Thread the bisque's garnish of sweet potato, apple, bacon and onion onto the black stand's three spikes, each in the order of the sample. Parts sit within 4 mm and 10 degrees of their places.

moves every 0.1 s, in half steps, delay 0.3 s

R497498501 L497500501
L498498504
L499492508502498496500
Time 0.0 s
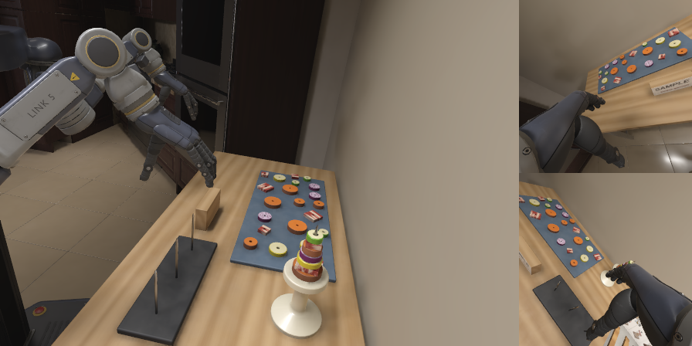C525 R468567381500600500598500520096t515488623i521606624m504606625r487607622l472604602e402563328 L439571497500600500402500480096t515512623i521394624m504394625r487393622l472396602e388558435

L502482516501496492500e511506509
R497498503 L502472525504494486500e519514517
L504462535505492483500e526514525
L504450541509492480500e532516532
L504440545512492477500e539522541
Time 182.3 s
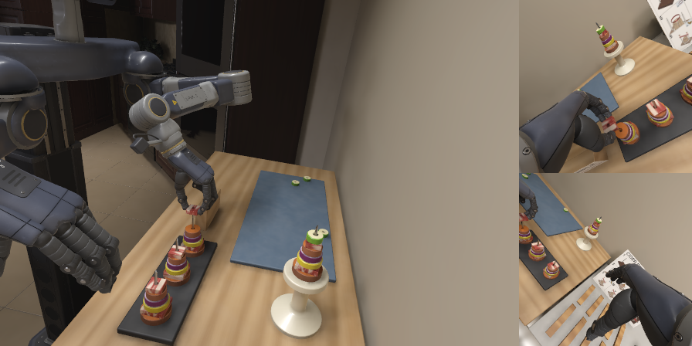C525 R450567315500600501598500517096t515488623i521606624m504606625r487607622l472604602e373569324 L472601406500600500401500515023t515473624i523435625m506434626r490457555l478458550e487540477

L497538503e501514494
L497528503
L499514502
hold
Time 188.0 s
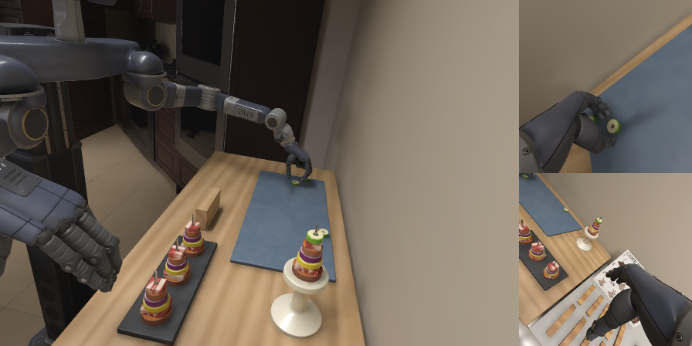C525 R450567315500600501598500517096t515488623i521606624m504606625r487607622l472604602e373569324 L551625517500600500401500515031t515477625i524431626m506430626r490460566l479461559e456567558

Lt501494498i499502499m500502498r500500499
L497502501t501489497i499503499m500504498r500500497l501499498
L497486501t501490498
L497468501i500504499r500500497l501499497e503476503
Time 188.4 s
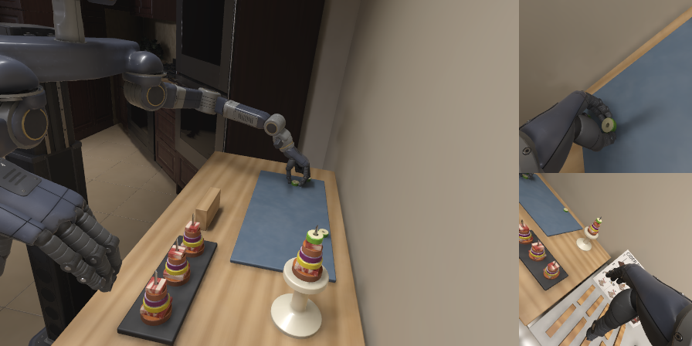C525 R450567315500600501598500517096t515488623i521606624m504606625r487607622l472604602e373569324 L551628517500600500401500516024t515474625i524435626m506434626r490460566l479461559e456570558

L492448492r500500497
L484436477r500500497l500500498
L472436450i499504499r500500497l500500498
L461444426e510466498
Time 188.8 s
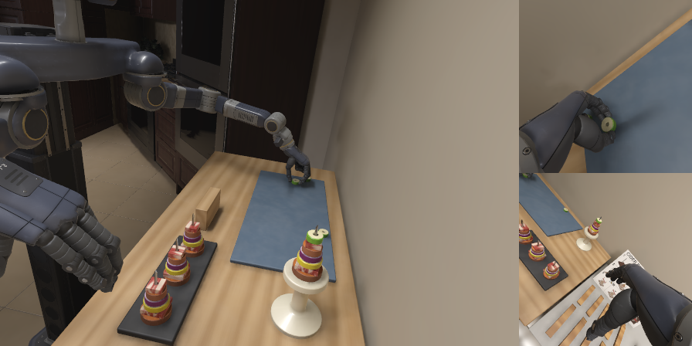C525 R450567315500600501598500517096t515488623i521606624m504606625r487607622l472604602e373569324 L551626517500600500401500515024t515473624i524434626m506434626r490460563l479460557e456567558

L452458411r500499497l500499498e517468492
L449470407e521478487
L448474405l500499498e528482482
L446474404e535478476
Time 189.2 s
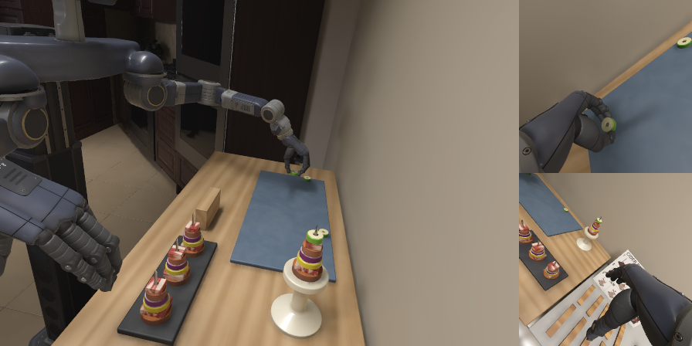C525 R450567315500600500598500517096t515488623i521606624m504606625r487607622l472604602e373569324 L546613507500600500401500515023t515473624i524435625m506434626r490460560l479460554e456560559

L446476406r500499499l500499498e542482469
L448474405e546482461
L448474405e549478454
L446478404r499499499e552482447
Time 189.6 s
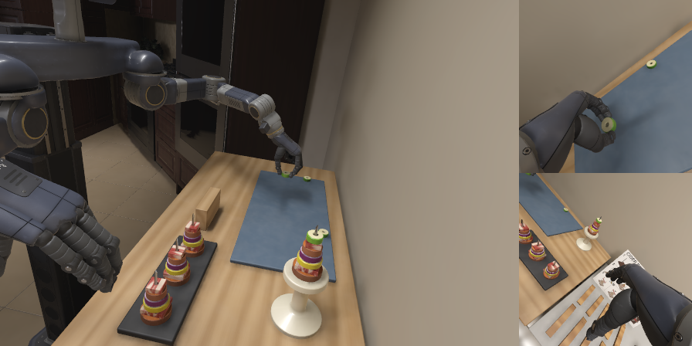C525 R450567315500600500598500517096t515488623i521606624m504606625r487607622l472604602e373569324 L534607486500600500401500515023t515473624i524435625m506434626r490459558l478459552e462555555

L446480404e554484437
L448480405e555482426
L448482405e553482416
L446482404e549484410
